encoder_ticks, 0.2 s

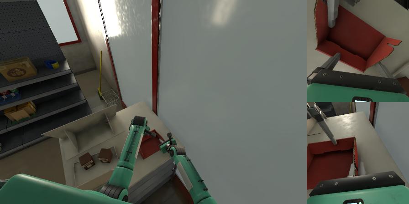R joints 12 -3 -30 65 29 -24 146, 610 61 18, 62 54 -57, 68 -73 5, 3. L joints 14 -9 2 81 -9 -93 63, 563 189 53, 3 0 -100, -89 45 -2, 110. Torso joints 910. Base. Head 12 44. Camera 133 18 864, 70 15 -70, 21 -98 0
2180,2016,1712,2790,2373,1772,3713,3,2209,1948,2068,2966,1944,988,2762,110,910,0,0,2048,2185,2550

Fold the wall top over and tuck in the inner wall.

2178,2009,1719,2783,2355,1775,3716,0,2213,1947,2067,2949,1946,979,2759,110,909,0,0,2048,2184,2550
